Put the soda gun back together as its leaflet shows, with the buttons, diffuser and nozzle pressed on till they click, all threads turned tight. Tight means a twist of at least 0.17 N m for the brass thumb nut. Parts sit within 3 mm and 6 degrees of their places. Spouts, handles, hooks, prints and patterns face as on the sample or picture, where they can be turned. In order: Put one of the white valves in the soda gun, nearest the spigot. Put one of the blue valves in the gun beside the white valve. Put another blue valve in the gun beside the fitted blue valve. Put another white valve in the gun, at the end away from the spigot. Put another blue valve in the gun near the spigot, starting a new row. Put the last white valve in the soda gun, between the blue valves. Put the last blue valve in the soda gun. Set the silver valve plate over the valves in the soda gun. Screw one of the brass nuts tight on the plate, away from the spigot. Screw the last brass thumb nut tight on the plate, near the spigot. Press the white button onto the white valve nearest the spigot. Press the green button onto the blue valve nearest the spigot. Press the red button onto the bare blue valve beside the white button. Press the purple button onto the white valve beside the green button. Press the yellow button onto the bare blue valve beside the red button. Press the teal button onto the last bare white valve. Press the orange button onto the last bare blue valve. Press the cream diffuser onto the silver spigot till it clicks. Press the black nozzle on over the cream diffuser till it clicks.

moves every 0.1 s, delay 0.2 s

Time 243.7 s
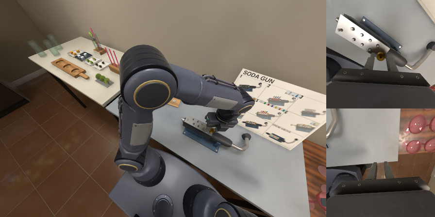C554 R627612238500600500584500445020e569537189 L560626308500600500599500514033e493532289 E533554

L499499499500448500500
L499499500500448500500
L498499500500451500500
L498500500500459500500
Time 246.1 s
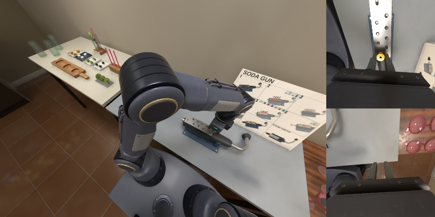C554 R627612238500600500584500445020e568538189 L560626308500600500580500561022e493532287 E533554

L498500500499553500500e496501512
L498500500499554500500
L498500500500554500500
L498500500500553500500
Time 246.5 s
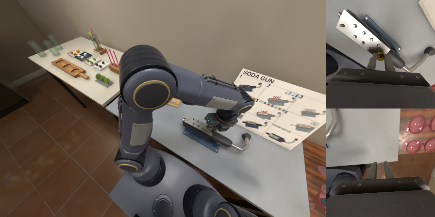C554 R627612238500600500584500445020e568538189 L560626308500600500599500484022e491532293 E533554

L498500500500554500500
L498500500500553500500
L498500500500553500500
L498500500500552500500
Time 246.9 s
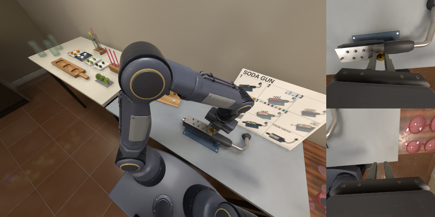C554 R627612238500600500584500445020e568538189 L560626308500600500556500417022e490533299 E533554

L498500500500553500500
L498500500500553500500
L498500500500554500500
L498500500500554500500
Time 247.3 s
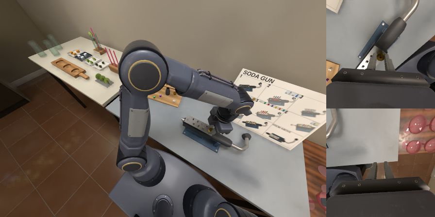C554 R627612238500600500584500445020e568538189 L560626308500600500480500402022e489535305 E533554

L498500500500554500500
L498500500500553500500
L498500500500554500500
L498500500500553500500
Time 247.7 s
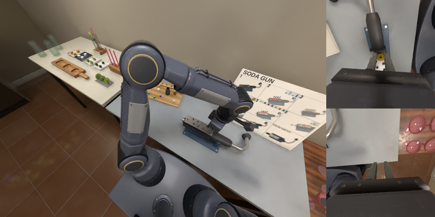C554 R627612238500600500584500445020e568538189 L560626307500600500415500447022e488536311 E533554

L498500500500554500500e500504510
L498500500500554500500
L498500500500553500500
L498500500500554500500
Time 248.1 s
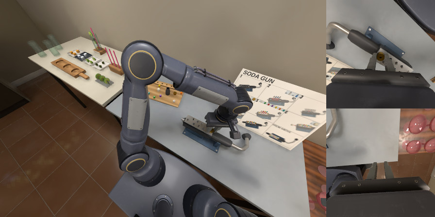C554 R628612238500600500584500445020e568537189 L560626307500600500403500525022e487539315 E533554

L498500500500553500500
L498500500500551500500
L498500500500542500500
L498500500500532500500
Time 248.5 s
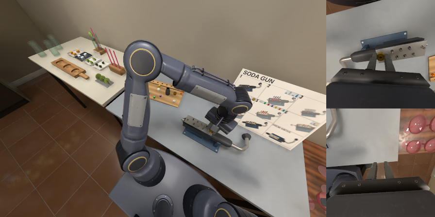C554 R627612238500600500584500445020e568537189 L560626307500600500451500587022e487542321 E533554

L498500500500518500500
hold
hold
L499500500500502500512
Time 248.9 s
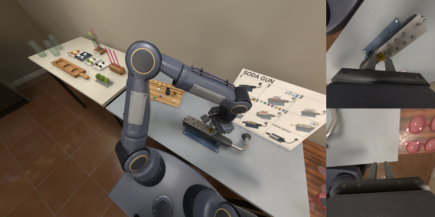C554 R628612238500600500584500445020e569538189 L560626307500600500486500599023e487543323 E533554

hold
hold
hold
hold
hold
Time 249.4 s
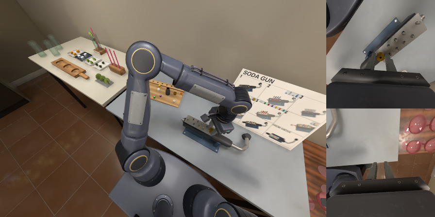C554 R628612238500600500584500445020e569538188 L560627308500600500487500599035e487543323 E533554

L499497499
L498491499
L498484501500498500500
L496478506500491500500
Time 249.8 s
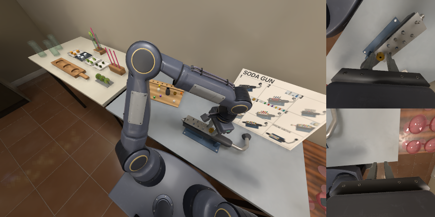C554 R627612238500600500584500445020e569537188 L560625307500600500487500599035e487543323 E533554

L493478512500482500500
L489487521500473500500
L487498527500468500500
L486503529500466500500
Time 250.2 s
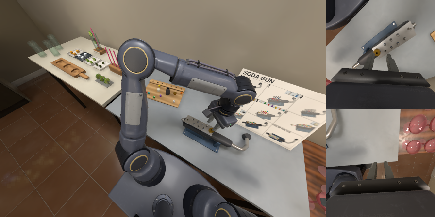C554 R628612238500600500584500445020e569538189 L558617313500600500463500593035e482540321 E533554

L485504530501465500500
L485504530501466500500
L486504529500466500500
L486505529500466500500
